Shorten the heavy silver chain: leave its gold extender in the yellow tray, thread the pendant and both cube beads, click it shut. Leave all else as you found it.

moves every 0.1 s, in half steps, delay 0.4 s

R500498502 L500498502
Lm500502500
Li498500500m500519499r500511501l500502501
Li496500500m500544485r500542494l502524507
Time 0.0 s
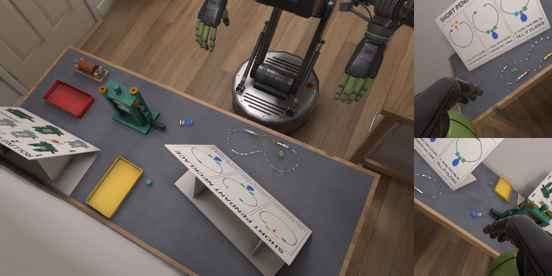C565 R483705437501600500448500414096t515488623i521606624m504606625r487607622l472604602e443649515 L575702382499600500552500585096t515512623i521394624m504394625r487393622l472396602e646699423

R498498504 L498496504i495500500m501555462r502563467l506554496
Lm502541456r503551448l507561468
Li498500500m502517469r502523457l505538455
Lm501504488l501510466
Lm500501494l500499484
Lm500500496r500500498
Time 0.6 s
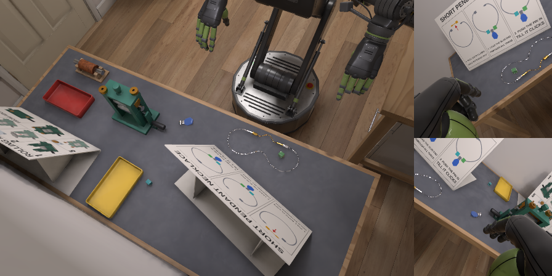C565 R483705437501600500448500414096t515488623i521606624m504606625r487607622l472604602e443649515 L575702382500600500552500585073t515512623i516395624m505453591r489457590l477451597e646699423

Rm500498500 Lr500499496l501500496
Ri498500500m500481499r500489501l500498501
Ri496500500m500456485r500458494l502476507 Lm500500499r500500498
Ri495500500m502445462r502437467l506446496 Lr500500499
Rm502459456r503450448l507439468
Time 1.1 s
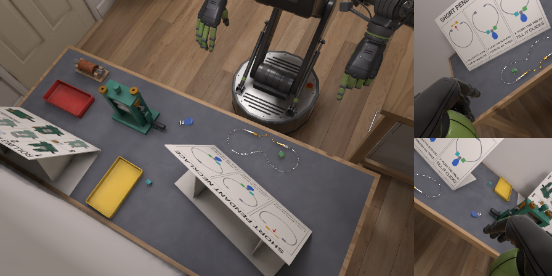C565 R483705437501600500448500414096t515488623i521606624m504606625r487607622l472604602e443649515 L575702382500600500552500585072t515512623i515394624m506456575r490460569l479461561e646699422

Ri498500500m502483469r502477457l505462455
Rl501489465
Rm500499494l500500486
Rm500500496r500500498l500502495
R500494502r500500498l500501497 L500494502
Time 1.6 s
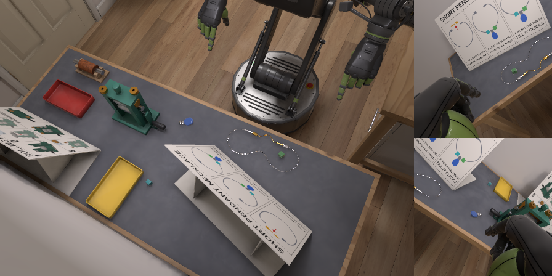C565 R483705437501600500448500414071t515488623i516604624m506544581r490540575l479538577e443649515 L575702382500600500552500585072t515512623i515394624m506456574r490460567l479461559e646699422

R500484502r500500498e500486500 L500484502e502486502
R500470504r500500498l501500499e500470500 L500468504e502470502
R500456504l501500499e500458500 L500454504e500460500
R498448504e500456502 L498446504e496456496
R498448502r500501499e502456502 L498448502e496456498
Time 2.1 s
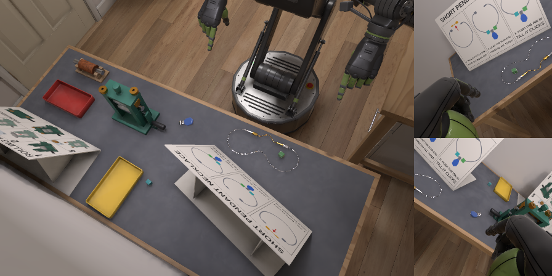C565 R483703437501600500449500414072t515488623i515605624m506544575r490539569l478539561e443648515 L575701382500600500552500585072t515512623i515394624m506456574r490460566l479461559e645698422

R500454502e502458500 L498454502e498458498
R500458502r500501499e500460498 L500458504e500460500
R500458502e500458498 L500456504e500460500
R500458504e500458500 L500456504e502458502
R500458504e500458500 L498458502e502458502
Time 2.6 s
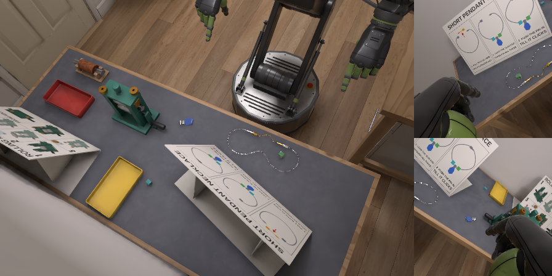C565 R483691437501600500448500414072t515488623i515605624m506544575r490540567l479539560e444636516 L575688382500600500552500585072t515512623i515394624m506456574r490460566l479461559e645686422

R500458504e500460500 L500458502e502460502
R498460504e500460498 L500458504e500462500
R498458504e500458498 L500456504e500460500
R500460502e500458498 L498458504e502456502
R500470502e498462496 L498470504e508460506
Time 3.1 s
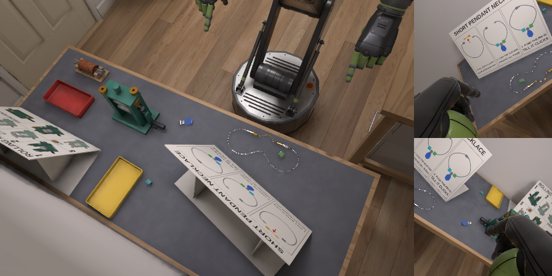C565 R483680437501600500449500414072t515488623i515605624m506544575r490540566l479539560e444625516 L575678381500600500552500585072t515512623i515394624m506456574r490460566l479461559e645675422

R500486504 L500484504
hold
hold
hold
hold
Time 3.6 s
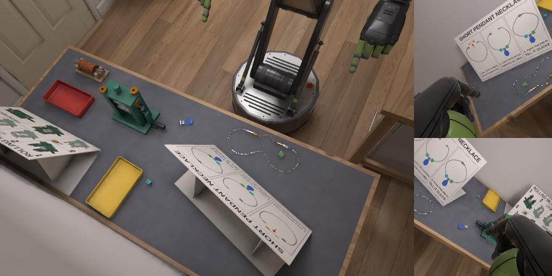C565 R483672437501600500448500414072t515488623i515606624m506544575r490540566l479539560e443616515 L575669382499600500552500585072t515512623i515394624m506456574r490460566l479461559e646666423

R498504508500492500500t500503501i500497501 L483512517500506500500t500497501i500503501
R495514514500482500500t500512501i500489501 L466530532500514500500t500488501i500511501
R493524520500472500500i500489501 L452546548498522500500i500511501
R491528524500464500500t500511500i500487497 L439552553498526500500t500489500i500513497
R491532524498462498500t500509496i500487489 L424552542500526500500t500491495i500513488
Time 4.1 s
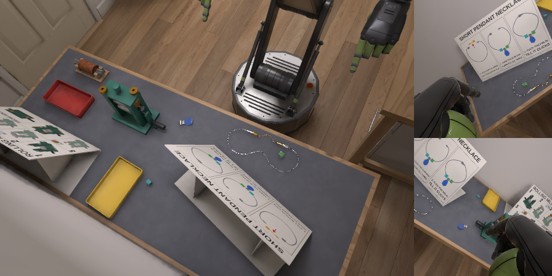C565 R483673437500600500450500413071t515488623i515605624m506544575r490540566l479539560e443617516 L574671383499600500553500585071t515512623i515395624m506456574r490460566l479461559e646666423

R491532524500462498500t500511489i500486483 L411548526500524500500t500489489i500514483
R491534524500462500500t501512483i501489486e468538532 L402540505500522500500t501488483i501511486
R493534524500462500500t501509486i501490493 L398532491500518500500t500490487i501510494
R493534526500462500500t501512492i501490499 L399522481500516500500t501487492i501510499
R493534526500462498500t500511497i501490500 L401518475500514500500t501490497i502512500
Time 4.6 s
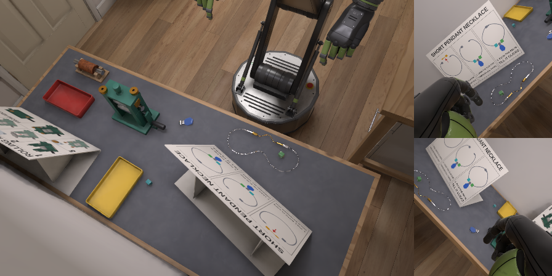C565 R481681443501600500479500402040t515508620i516581615m506544575r490540566l479539560e433627523 L557684393500600500570500571040t515492620i516419614m506456574r490460566l479461559e641671419

R493536528500460498500t501512499i501495500 L401514469498512500500t502489499i501505500
R491536526500460500500t500502500i500498499 L402514467498512502500t501493500i501505500e409502471
R491536526500462500500t500503498i501492496m500500498r500500498l500500498e485538527 L402512465500512502500t500495500i500502500
R493536526500462500500t500499500i500498500m500500499r500500499l500499500e487534525 L404512465500510502500t499504500i500503499
R493534526500462500500t501502500m500500501e487534523 L404512465498510502500t500497497i501509496m500500498r500499498l500500499
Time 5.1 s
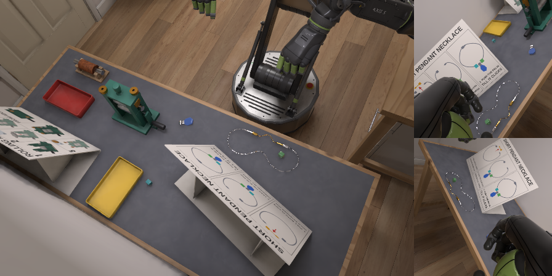C565 R479691448501600500515500401015t517525606i517566608m506544575r490540566l479539560e426638531 L530691387501600500580499560015t517475606i518435608m506456574r490460566l479461559e618676407

R493536526500462500500t500504500i500498500m500500501l500500501e489536519 L404514465498512500500t500499499i500502499m500500501r500500499l500500501
R493534524500462500500t501511496i502490495m500500497r500500498l500501498 L403516469498512500500t501493498i501506498m500500499r500500498l500500499
R493536524500460500500t500501500i500501500m501500500r500500501l500501500 L403522481498512502500t500500501i499495502m500500501r500500501l500500501
R493536524500460500500m500500501r500500501l500500501 L408532501498510502500
R495536526500462500500 L417538526498510502500
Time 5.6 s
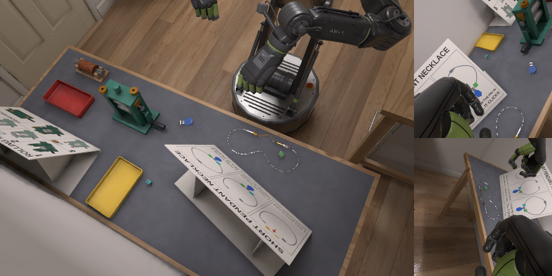C565 R476701455500600500549500413010t517528606i518563607m506544574r490540566l479539559e422648538 L503695377501600501586499550006t517470605i519441606m506457573r490460565l479461559e593675403

R495536526500462500500 L441544553498508502500
R495536524500460500500 L466548574t500500501
R495534524500460500500 L490548590
R495534524500462500500 L503546594
R495536524500462500500 L509546595
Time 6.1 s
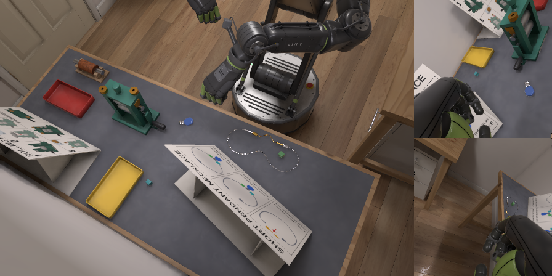C565 R474711461500600500576500435009t517530606i518564607m506543574r490540566l478539560e420656541 L480705381501600500591499542008t517469606i518437608m506457574r490460566l478461560e573678406

R495538524500462500500e498510490 L509544595
R493538524500462500500 L509544597
R493536524500460502500 L509544597
R495536524500460502500 L507544596500502500500e493530512
R495536524500462500500 L509544595
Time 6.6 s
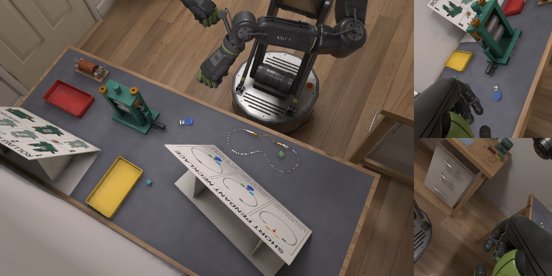C565 R471722468501600500595499470009t517530606i518564607m506543574r490540566l478539560e420662540 L479719408500600500591500542008t517469607i518437608m506457574r490460566l478461560e575688408

R493536524500462500500 L509544595
R495536524500462500500 L509544597
R495534524500462502500 L509544597
R495534524500462502500 L509544593
R495532520500464500500 L508536578
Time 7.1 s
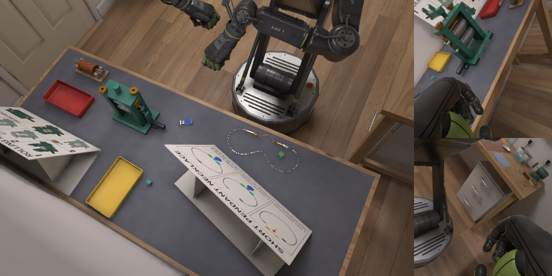C565 R469732473501600500600499502009t517530606i518564607m506543574r490540566l478539560e420666536 L481731431500600500591500541008t517469607i518437608m506457574r490460566l478461560e573698411

R495528518500468500500e501506478 L507528562e479522521
R497520514500478500500 L506518542e485512513
R500512508500486502500 L505512526
R502504506502492502500 L503504512
R502500502 L504500504
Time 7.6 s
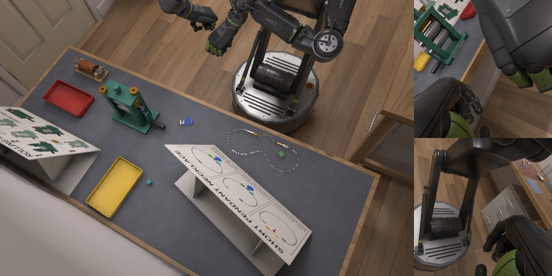C565 R467741479501600500594500535009t517530606i518564607m506543574r490540566l478539560e420669532 L483741453500600500591500541008t517469607i518437608m506457574r490460566l478461560e567707418

R502498500500500500500
L502498500
hold
hold
R504496500 L504496500
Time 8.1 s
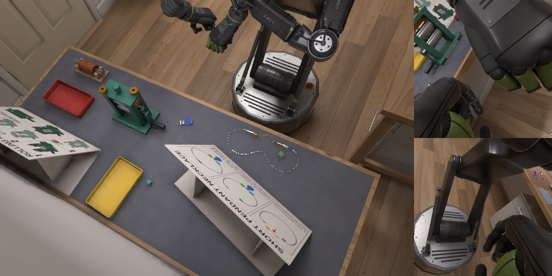C565 R466743480500600500591500541009t517530606i518564607m506544574r490540566l478539560e420669530 L483743457501600500591499541008t517469607i518437608m506457574r490460566l478461560e566708420

R506496500
L504496500
hold
R502496502
L502498502
B502501503
B509502512
B518505524
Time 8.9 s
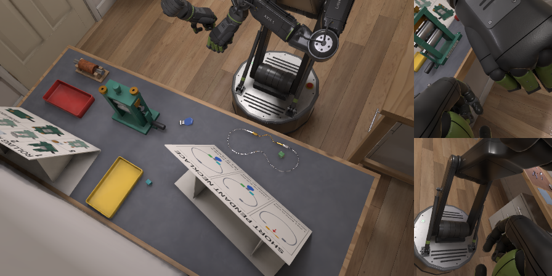C565 R467743480500600500591500541009t517530606i518564607m506543574r490540566l478539560e420669530 L483743457501600500591499541008t517469607i518437608m506457574r490460566l478461560e566708420

B527508537
B536511548
B543513558
B548515566
B552517572
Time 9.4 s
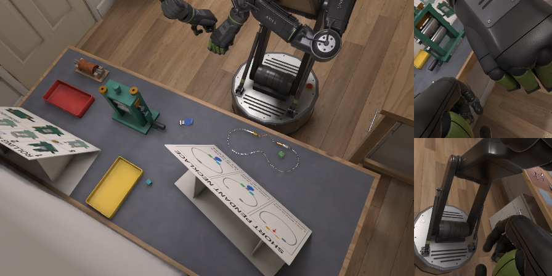C565 R468742472500600499589500545009t517530606i518564607m506544574r490540566l478539560e418669515 L485743449501600499589500545008t517469607i518437608m506457574r490460566l478461560e570708414

B554518575
B555518576
R504498502 B554518575
B552517571
B547515565
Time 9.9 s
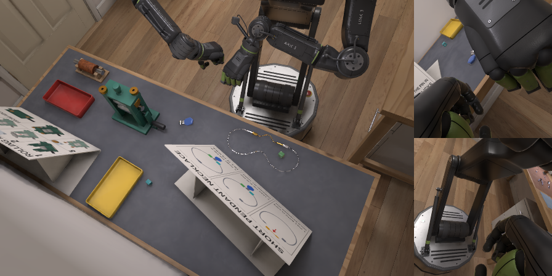C565 R476743427500600500576500565009t517530606i518564607m506543574r490540566l478539560e418669455 L499743409501600500576499565008t517469607i518437608m506457574r490460566l478461560e591708395

B541513556
B534511547
B526508535
B517504523
B507501510
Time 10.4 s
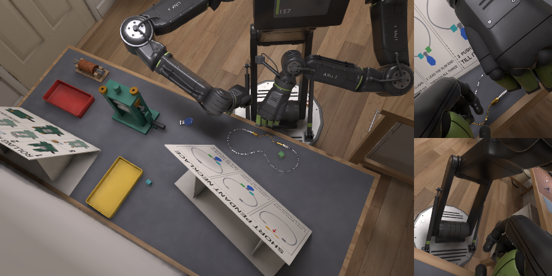C565 R499743382500600500556500583009t517530606i518564607m506543574r490540566l478539560e434669397 L525743371500600501557499582008t517469607i518437608m506457574r490460566l478461560e616708382

hold
hold
hold
hold
hold
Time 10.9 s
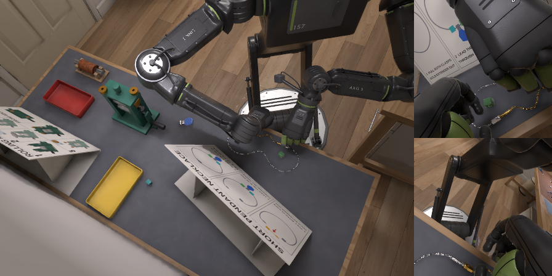C565 R509743368500600500548500587009t517530606i518564607m506543574r490540566l478539560e441669381 L536743359500600501549499587008t517469607i518437608m506457574r490460566l478461560e624708379

hold
hold
hold
hold
R508520498 L500520492500498500500
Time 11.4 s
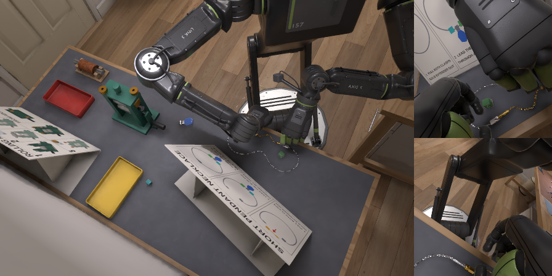C565 R509743368500600500549500587009t517530606i518564607m506543574r490540566l478539560e441669381 L536743359500600500549499587008t517469607i518437608m506457574r490460566l478461560e624708379

R514540493500498500500 L499540484
R514548493 L499548484500498500500
R510542495 L498544490498498502500
R506538500 L500538496
R502532502 L502532500
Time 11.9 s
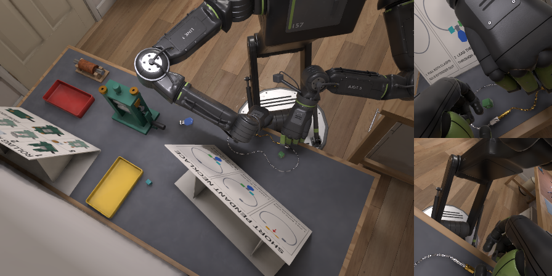C565 R510746368500600500549500587009t517530606i518564607m506543574r490540566l478539560e443672379 L536746358501600500548499588008t517469607i518437608m506457574r490460566l478461560e624710380

R502518502 L504524504
R502506500500498500500
L504522504i499498503
Ri500500501
L504516504
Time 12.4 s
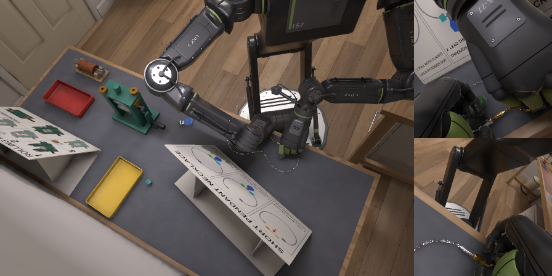C565 R511757367500600500548500588009t517530606i518564607m506544574r490540566l478539560e446676377 L535754355498600498547503588007t517469607i518438606m506457574r490460566l478461560e624713383

R502502502 L504488504i499497504
R506506502 L502460504e491474480
R506506502i499501501e506500494 L500458500i500499501
R504506502e504498496 L500478502502500498500i500501499
Rt500499501i499502502e502500498 L502494504i500501498
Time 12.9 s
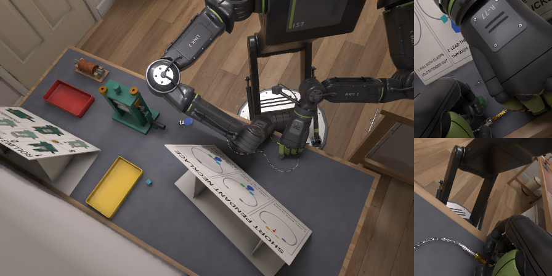C565 R512757367500600500547500588009t517530606i518564607m506543574r490540566l478539560e446677376 L535754355498600498547503588007t517469607i518438607m506457574r490460566l478461560e624713382

hold
Ri499502503
Ri499503503
R500504502t499499502
R496500500
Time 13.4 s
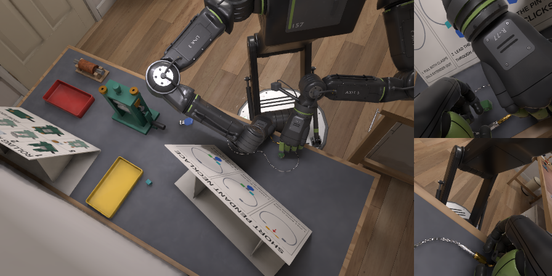C565 R512757367500600500547500588009t518530606i518563606m506543574r490540566l478539560e447676376 L535748356500600500547500588008t517469607i518436608m506457574r490460566l478461560e623710380

R494498500i498504503
hold
R498500502
Rt500500499i499501501
hold
Rt501506499i501494500
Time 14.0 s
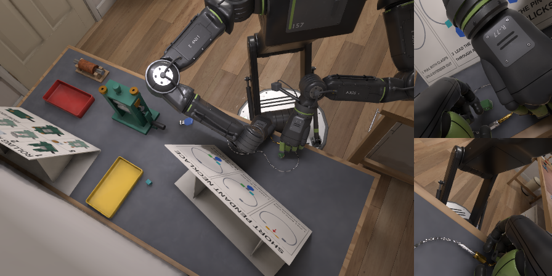C565 R511756366500600500547500588011t517529607i517566609m506543574r490540566l478539560e446676376 L535748356500600500547500588008t517469607i518436608m506457574r490460566l478461560e623710380

Rt500505499i501494499
Rt500504500i501494499
Ri501494499
hold
Rt500501500i500495500
Rt500503500i500495501
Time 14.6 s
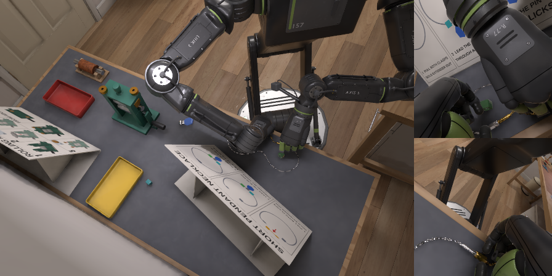C565 R511757366500600500547500588004t517533606i518560608m506543574r490540566l478539560e446676376 L535748356500600500547500588008t517469607i518436608m506457574r490460566l478461560e623710380

Rt500499499i500499500
Rt501502498i501498498m500500499r500500499l501500499
Rt501504497i501496497m500500497r500500497l501500497
Rt501506497i501496497
Ri501495498m500500497r500500497l501500497
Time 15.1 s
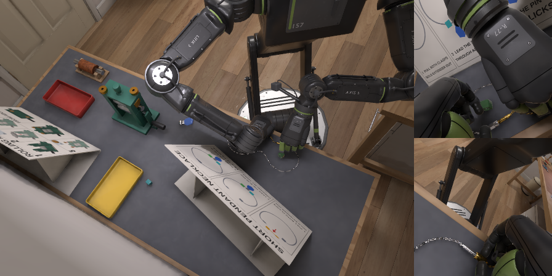C565 R511756367500600500547500588000t517534607i519555609m506543574r490540566l478539560e446676376 L535748356500600500547500588008t517469607i518436608m506457574r490460566l478461560e623710380

Rt501506498m500500497r500500497l501500497
Rm500500497
R502498502t500506498i500494497m500500497r500500497l500500498
R498496504m500500497r500500497l500500498 L502492502
R490488507 L502484502
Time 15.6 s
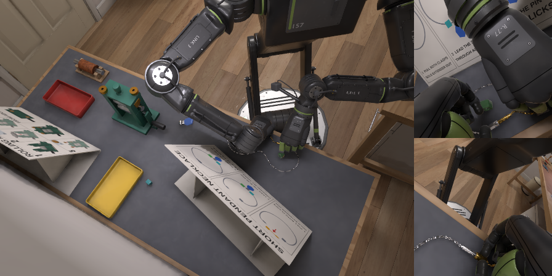C565 R511757366500600500547500588000t518535605i520555607m506544570r490540562l479539556e446676376 L535748356500600500547500588008t517469607i518436608m506457574r490460566l478461560e623710380

R480486509m500500497r500501498l500501498 L496480504500498500500
R472492507500498500500 L486484509500494500500
R466496504 L477488513500492502500
R464498504500498500500m500501498r500501499l500501499 L475492513500492500500
R466498506500496500500 L475494513500490500500
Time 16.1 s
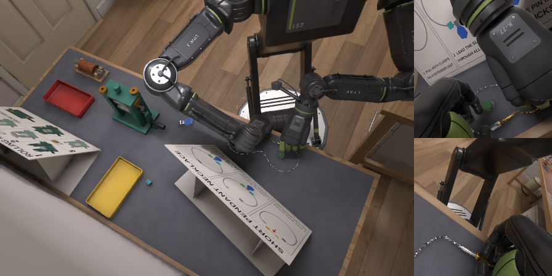C565 R509755367500600500547500588000t517535606i519555608m506544566r490540558l479540553e444675378 L535746356500600500547500588008t517469607i518436608m506457574r490460566l478461560e622709379

R468498506 L473496515500490500500
R468496504500498502500r499501499l500501499e485492517 L473496515500490500500
R466496504500498502500e487490515 L475494515500492500500e464494496
R466498504498496502500 L475494515500492500500e467482488
R466498504 L475496515498490500500e467484488
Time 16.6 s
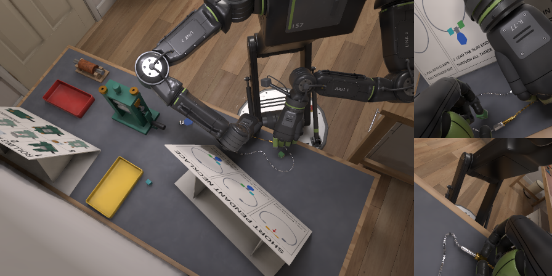C565 R499755368501600500545500589000t517535606i519555608m506545563r490541557l478541551e439674384 L528744359500600500539500592008t517469607i518436608m506457574r490460566l478461560e613710379

R468498506500498500500 L473494513498490502500e464490494
R470498505500498500500 L475494513500492502500
R478498505 L483494511500494500500
R490496502
L500498502
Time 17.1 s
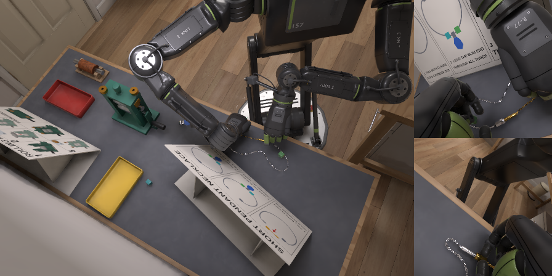C565 R489755369500600500543500590000t517535606i519555608m506545563r490542556l478542551e435673389 L520744362500600500530500595008t517469607i518436608m506457574r490460566l478461560e604707377

L502498502
hold
hold
R502498504500498500500 L494520498500506500500
L488540493500514500500
